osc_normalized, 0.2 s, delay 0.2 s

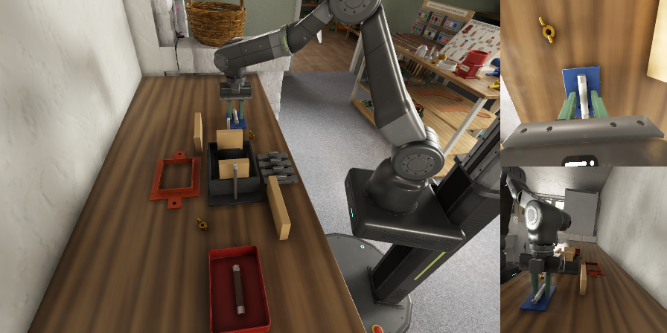R 613 -184 26, 0 0 -100, 95 31 0, 28. Base. Camera 435 614 502, 11 -74 -67, -98 -17 3

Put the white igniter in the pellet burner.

[0.001, 0.001, 0.001, -0.008, -0.009, 0.013, 0.71, 0.000, 0.000, 0.000]
